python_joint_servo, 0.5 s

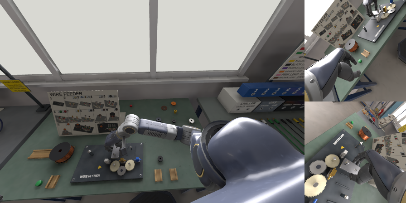R joints 38 40 -82 104 45 -69 -6, 411 8 58, -1 0 -100, 48 87 0, 34, tips 15 22 124, 24 71 126, 6 71 125, -10 43 56, -22 42 51. L joints 88 57 -62 83 86 -95 -64, 402 439 132, 0 0 -100, -62 78 0, 11, tips 14 -28 124, 15 -66 125, 6 -43 74, -10 -40 66, -21 -40 59. Torso joints 631. Base. Head -32 43. Camera 103 -42 647, 62 -38 -69, -52 -85 0
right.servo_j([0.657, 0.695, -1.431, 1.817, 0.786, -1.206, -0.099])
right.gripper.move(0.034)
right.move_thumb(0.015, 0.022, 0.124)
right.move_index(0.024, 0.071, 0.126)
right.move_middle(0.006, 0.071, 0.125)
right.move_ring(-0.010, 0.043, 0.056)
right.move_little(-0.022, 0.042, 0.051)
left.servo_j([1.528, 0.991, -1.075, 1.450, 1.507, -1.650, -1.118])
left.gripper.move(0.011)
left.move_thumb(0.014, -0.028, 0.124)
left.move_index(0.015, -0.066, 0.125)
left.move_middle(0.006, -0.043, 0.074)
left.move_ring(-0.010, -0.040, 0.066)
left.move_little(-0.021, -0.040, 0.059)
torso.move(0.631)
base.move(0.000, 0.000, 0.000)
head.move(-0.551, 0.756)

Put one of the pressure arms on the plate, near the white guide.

right.servo_j([0.673, 0.672, -1.452, 1.800, 0.771, -1.182, -0.119])
right.gripper.move(0.019)
right.move_thumb(0.017, 0.050, 0.115)
right.move_index(0.022, 0.057, 0.122)
right.move_middle(0.006, 0.056, 0.120)
right.move_ring(-0.011, 0.043, 0.055)
left.gripper.move(0.012)
left.move_thumb(0.015, -0.028, 0.124)
left.move_middle(0.006, -0.044, 0.074)
left.move_ring(-0.010, -0.040, 0.065)
